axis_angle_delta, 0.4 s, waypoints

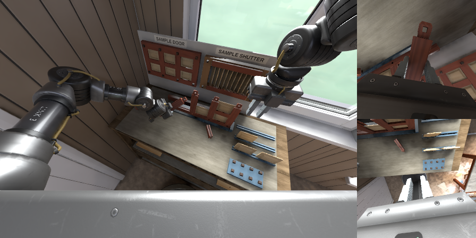R 378 -259 390, 0 0 -100, -29 -96 0, 22. L 620 59 127, 64 -23 -73, 73 48 49, 39. Base. Head 0 54. Camera 123 0 708, 58 0 -81, 0 -100 0

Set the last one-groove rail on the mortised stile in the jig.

right position: 0.0 0.0 0.0
left position: 3.7 -1.9 1.9; rotation: -0.83 -0.42 0.38 26.3; gripper: 3.0
head: 0.1 0.0
